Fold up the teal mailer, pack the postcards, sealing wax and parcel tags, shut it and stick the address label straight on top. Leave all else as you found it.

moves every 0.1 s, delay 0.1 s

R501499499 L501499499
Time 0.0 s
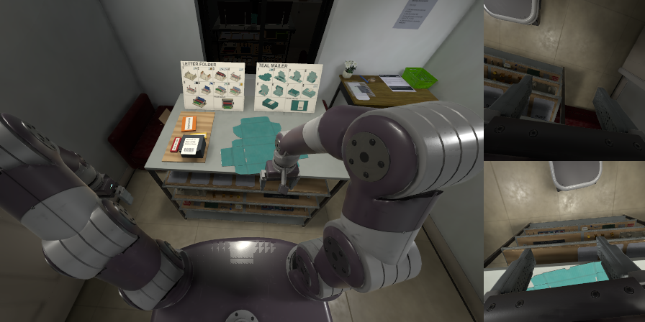C553 R532641329500600500400500496094e543535281 L386654318501600500400501497094e421545287

R501497499 L501497499
R501491499e500492500 L501490499e500491500
R501483499e500483501 L501482499e500483500
R501476499e500477500 L501475499e501478500
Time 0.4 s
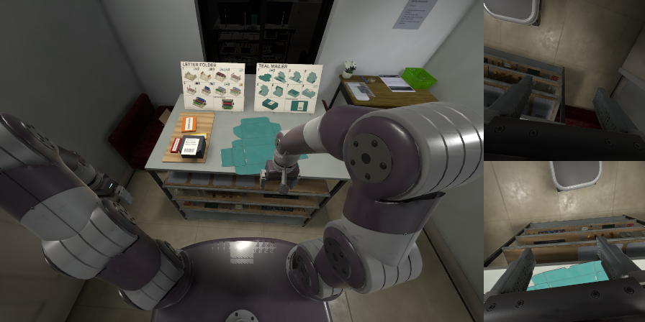C553 R532641329500600500400500496094e544537280 L386653318501600500400501497094e422546287

R501474499e501478497 L501473499e502477499
R501475499e501478497 L501474500e501477499
R501477499e500479500 L501478499e500479500
R501479500e500479501 L501479499e500480500
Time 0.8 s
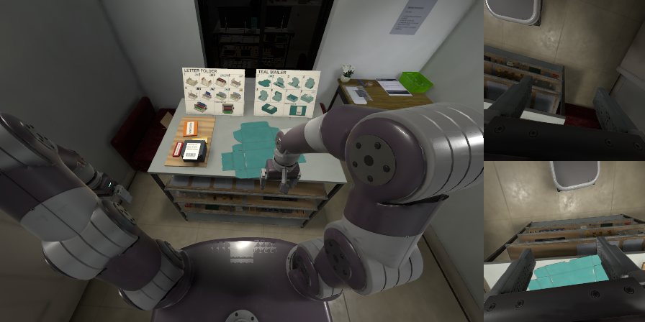C553 R532639329500600500400500496094e544536280 L386652319501600500400501497094e422546287

R501480500e500480501 L501479500e500480500
R501481499e500480501 L501480500e499480501
R501484499e499480504 L501484499e497481502
R501491499e499487505 L501491499e497488502
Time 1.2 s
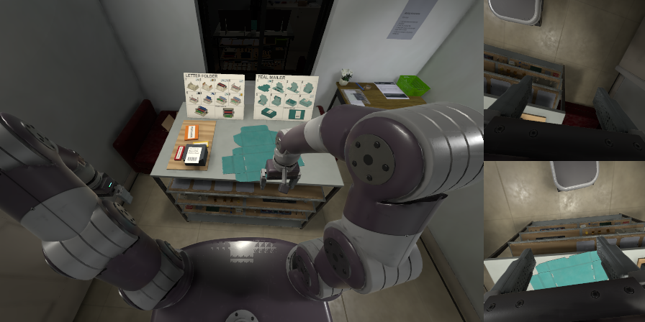C553 R532640329500600500400500496094e544536280 L386652319501600500400501497094e422546287

L501497499
hold
hold
hold
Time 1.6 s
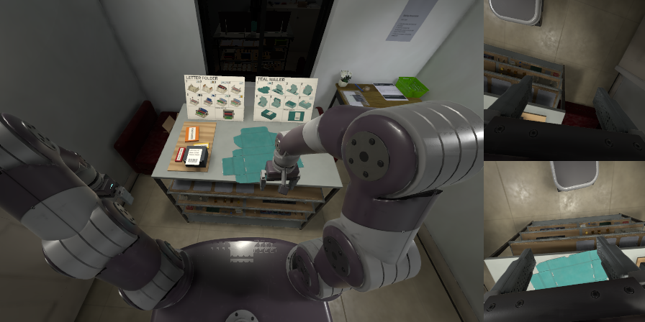C553 R532641329500600500400500496094e544535281 L386654318501600499400501497094e421545287

hold
B505500499
B515500497
B527501494
B539501491
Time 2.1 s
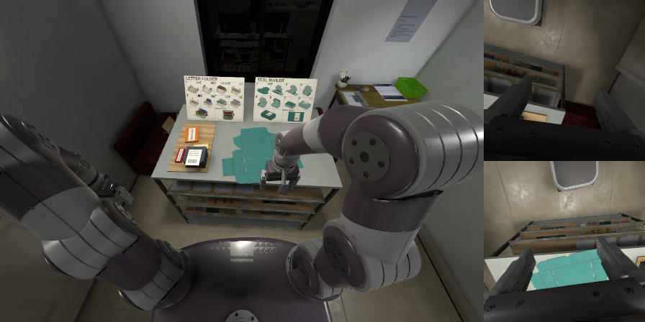C553 R532641329500600500400500496094e543535283 L386653319501600500400501497094e421545290

B548500489
B556500487
B560501486
B562501486
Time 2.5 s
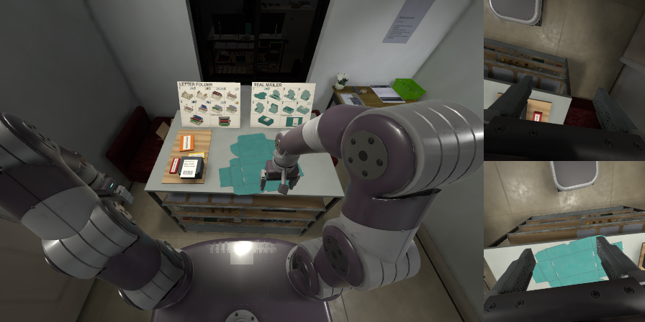C553 R532641329500600500400500496094e544535282 L386654319501600500400501497094e422545288

B561500486
B558500487
B551501488
B543501490
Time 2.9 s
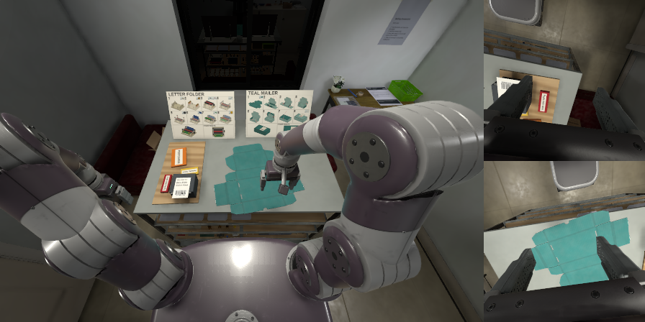C553 R532641328500600500400500496094e544535280 L386654318501600499400501497094e422545287

B533500493
B521500496
B509500498
hold
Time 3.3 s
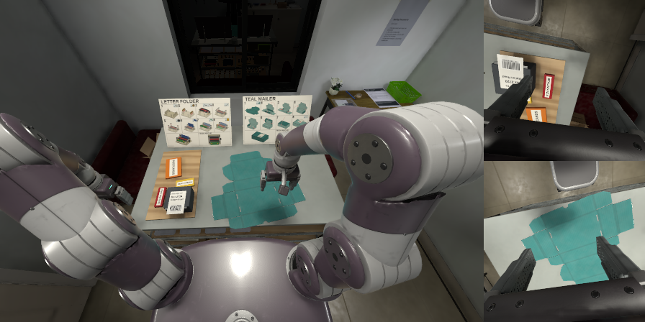C553 R532641327500600500400500496094e544535278 L386654317501600499400501497094e422545285

hold
hold
hold
hold
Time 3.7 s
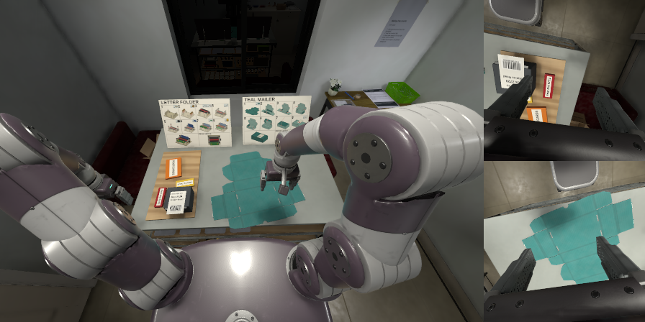C553 R532641329500600500400500496094e544535282 L386653319501600500400501497094e422545288

hold
hold
hold
R505504499500497500500 L507502501500503500500
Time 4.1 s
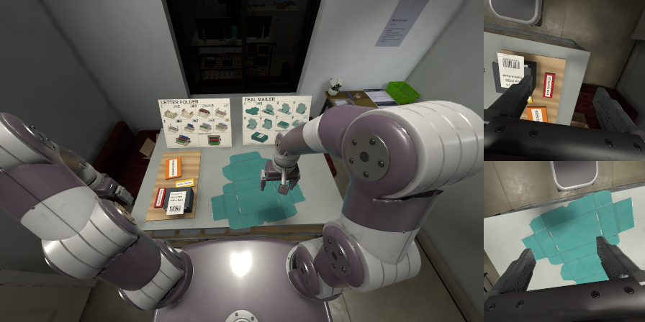C553 R532641329500600500400500496094e544535281 L386654318501600499400501497094e422545287

R510509501500493500500 L515506506500506500500
R516517503500488500500 L526511513500510500500
R522523505500484500500 L536515518500514500500
R525527505500482500500 L541517521501517500500
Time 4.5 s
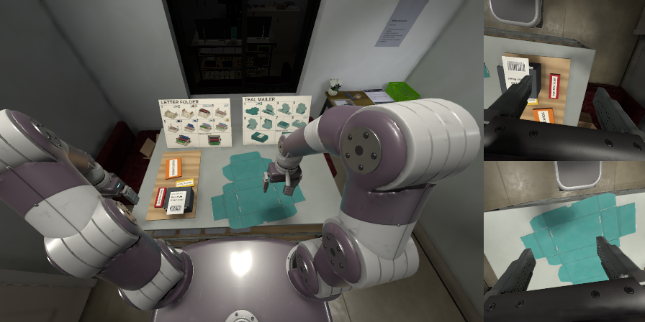C553 R536645330500600500401500486094e544536285 L391656321501600499400501505094e423546290

R526527505501482500500 L542518520501517500500
R526527504501482500500 L542518520501517500500
R525527504501481500500 L542518520500517499500
R525527504500481500500 L542518520500518499500
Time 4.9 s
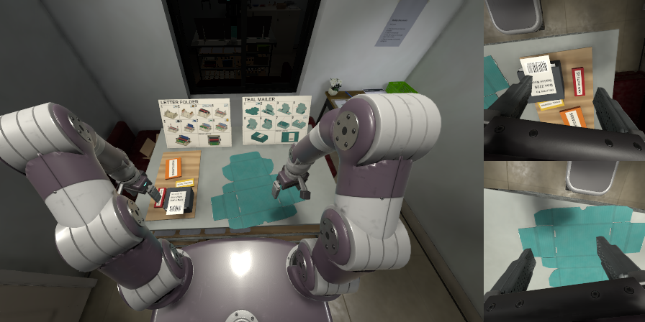C553 R546657332499600500408499460094e547541295 L408664330500600499404500529094e429548298

R525527504500481499500 L542518520501517499500
R525527505501481499500 L542518520501517499500
R525527504501481500500 L542518520501517500500
R525527504501481500500 L542519520501518500500
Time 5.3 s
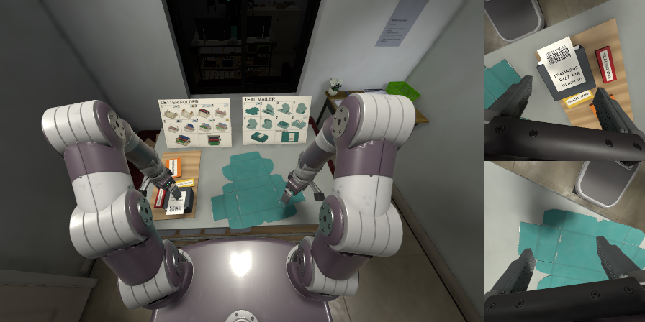C553 R556669334499600499423499437094e553548306 L425672339500600499415501552094e436553308

R525527504501481499500 L542519520501518499500
R524527504501481499500 L542518521501517499500
R524527505500481499500 L542518521501517499500
R524526505500482499500 L541518520501517499500
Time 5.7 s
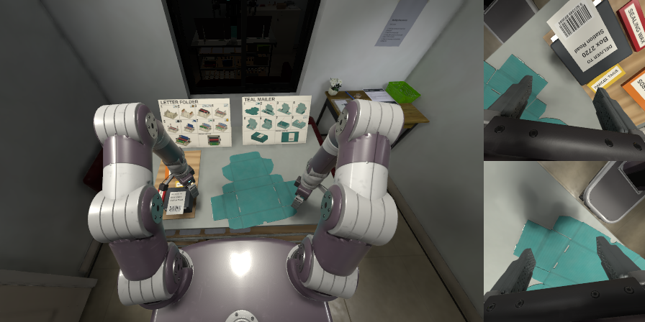C553 R566681336499600500444499417094e561558315 L443681348499600499431500572094e446560317

R523525504501483500500 L541519520501517499500
R518520503501487500500 L540518520500517499500
R512513502501491499500 L538516519500516499500
R505505500501495499500 L529513514501512499500
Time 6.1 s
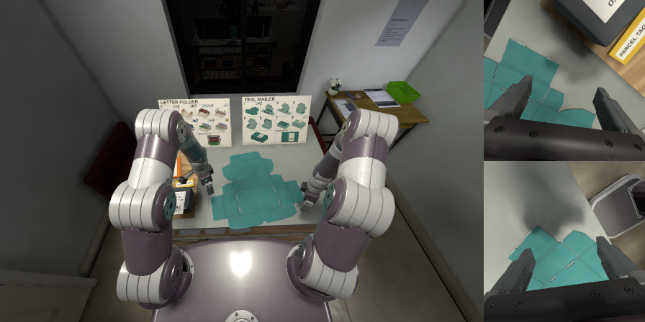C553 R576692338499600500465499406094e569568321 L460689356500600499451501587094e457569324

L519509509501508499500
R499498499 L509504505501504499500
L502500501
hold
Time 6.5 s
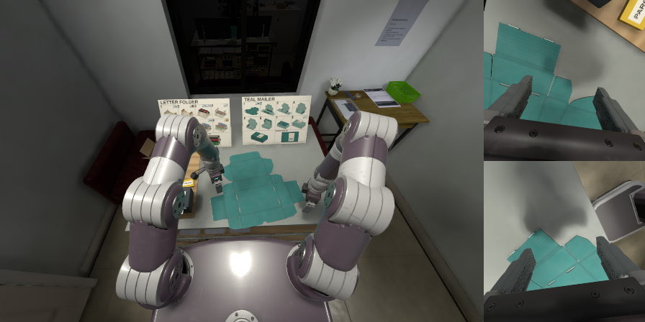C553 R577693339500600500469500405094e570569321 L469693361500600499462501593094e463575327

hold
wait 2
L499499499
R499498499
hold
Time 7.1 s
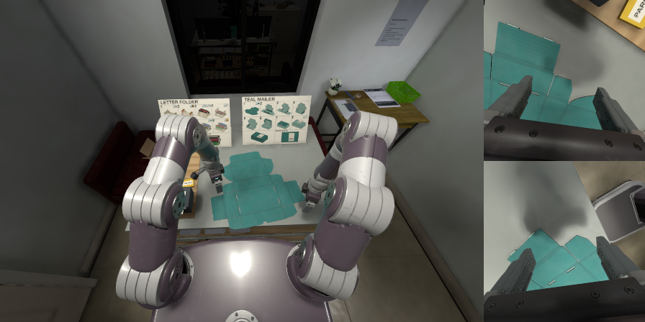C553 R577693339500600500469500405094e570569321 L469693361500600500462500593094e463575327

L499499499
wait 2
R499503499500500500460 L499503499500500500460
R499508499500500500460 L499508499500500500460
R498515500500500500460 L499515499500500500460
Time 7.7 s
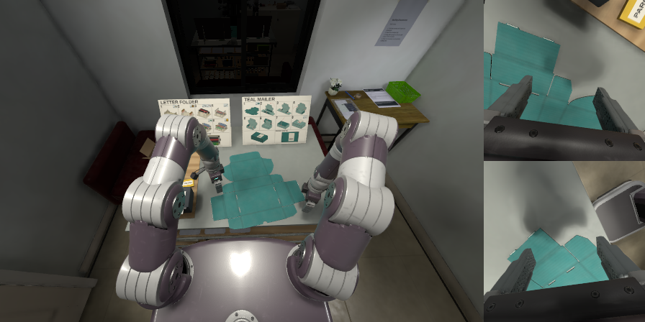C553 R577694339500600500469500405089e570569321 L469693361500600500462500593089e463575327

R498521500500500500460 L500521499500500500460
R497525500500500500460 L500525499500500500460
R497526501500500500480 L500526499501500500480
R498525501 L500525499
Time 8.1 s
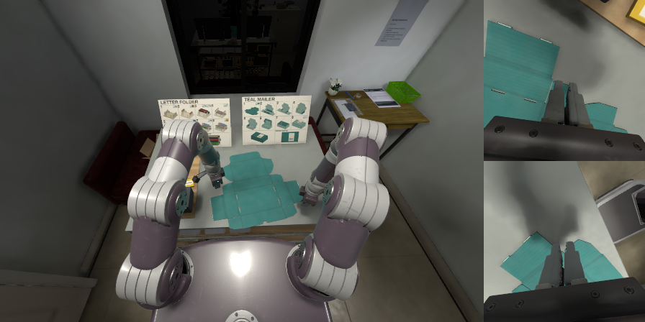C553 R576702339500600500469499405008e571577325 L469702361500600499462501593008e464582330

R498523500 L500524499
R498519499 L499520499
R499515499 L499515499
R500512499 L499512499
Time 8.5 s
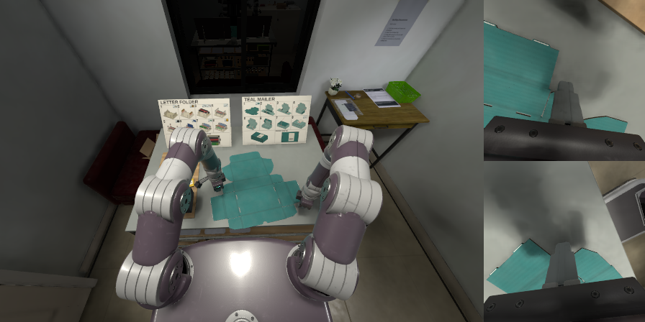C553 R576713340499600499469499405000e572587329 L469713361500600500463500593000e464591333

R500511499 L500511499
R499507499 L500508499
R499508499 L500505499
hold
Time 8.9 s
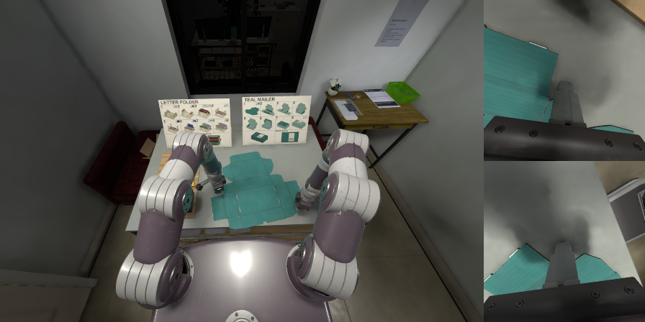C553 R576716341500600500469500405000e573591331 L470717361500600500462500593000e465595335

hold
R495504502 L504501498
R492501505 L507500496
R495500504 L509500497
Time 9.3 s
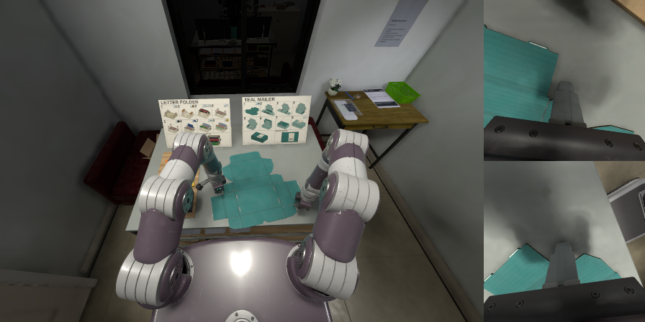C553 R576716341500600500469500405000e572590331 L470717362500600500463500593000e465595335

R501500501 L509500499
R509500497 L513500500
R516500492 L519500501
R522500486 L527500502
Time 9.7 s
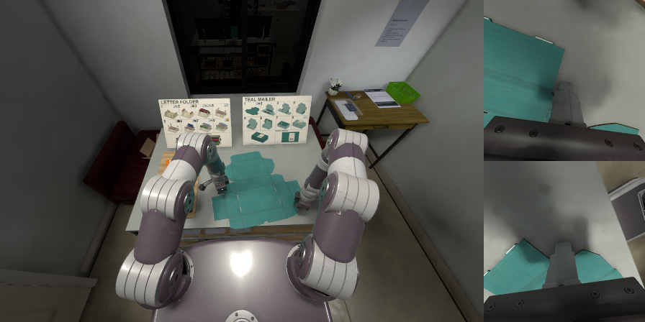C553 R577716340500600500469500405000e573590330 L474717360500600500462500593000e469595334

R526500484 L532500502
R527500482 L534499503
R527500482 L534499503
R526500482 L533500504
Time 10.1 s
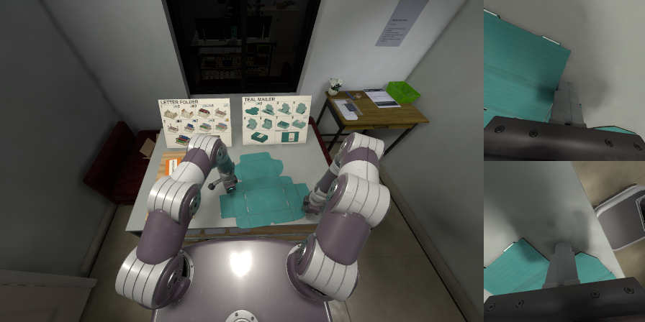C553 R586716334500600500469500405000e581590325 L485717362500600500463500593000e476597332

R524500483 L531499503
R521500486 L528499502
R518500489e512502486 L524499501e508504499
R513501492e507503489 L517499501500500499500e509503500
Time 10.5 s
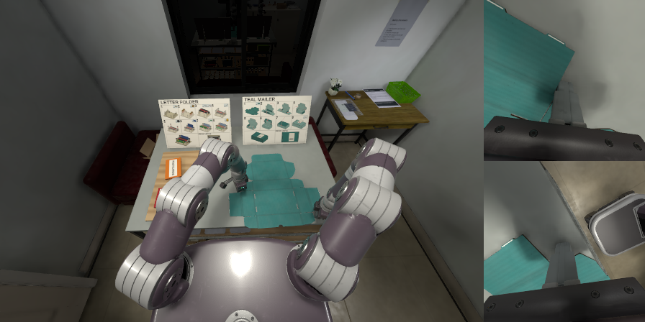C553 R597716327500600500469500405000e591590320 L498717363499600500463500593000e484600330

R508500495e505503493 L510500500e507504501
Re502502498 L505499500e502502501
Le500501500
R500500499
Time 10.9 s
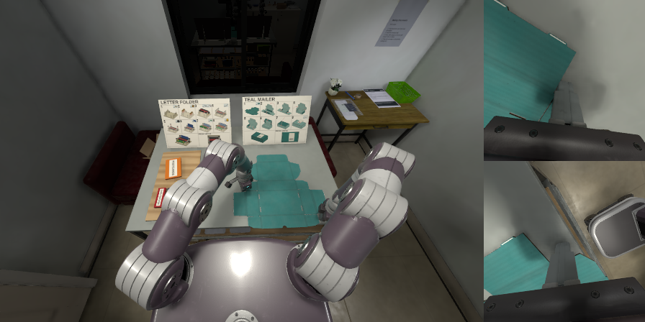C553 R600716325500600500469500405000e593590317 L503717364500600500463500593000e487601330

hold
hold
R501492500 L499499500
R502484503 L498498501
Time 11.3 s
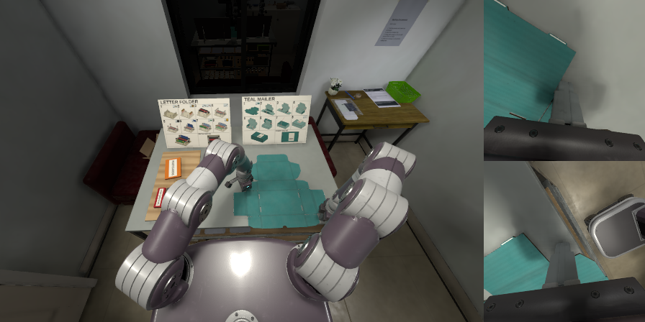C553 R600716325500600500469500405000e593590316 L503717364500600500463500593000e487600330

R501484520 L496496504
R500489538 L494495505
R499494549500499500500 L493497506
R498498551 L493499506
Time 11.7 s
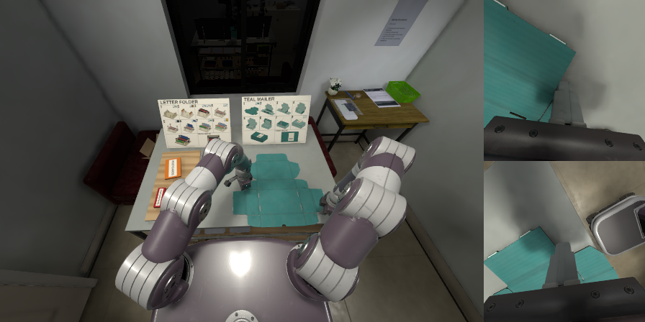C553 R601710334500600500469500405000e589586319 L502716366500600500463500593000e485600331

R498499552 L495502505
R499499551 L496503503
R499499552501499500500 L497503501
R498500550 L498503499
